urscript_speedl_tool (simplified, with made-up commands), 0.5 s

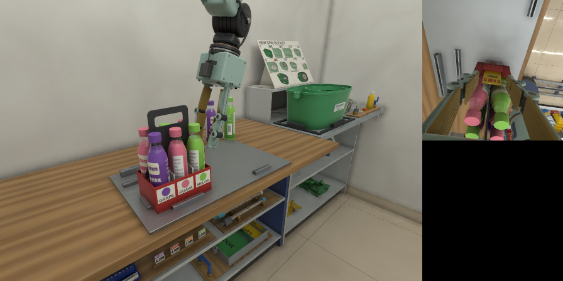R -24 228 633, -25 95 -19, 62 0 -79, 68. Camera 383, -1 35 94, 100 3 0

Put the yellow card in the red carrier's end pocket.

speedl(in_tool([-0.010, 0.092, -0.189, -0.01, -0.01, 0.00]), a=5)
rq_move(111)
